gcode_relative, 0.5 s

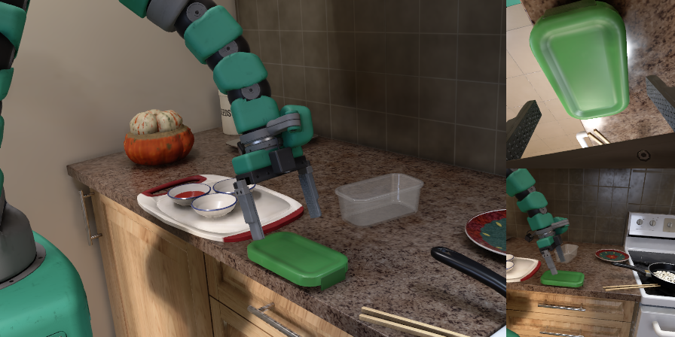R 462 -152 992, -1 -35 -94, 100 0 -1, 110. Camera -79 -820 1359, 56 77 -30, 79 -61 -8

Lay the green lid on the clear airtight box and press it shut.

G91 G1 X-0.5 Y-5.5 Z-18.2
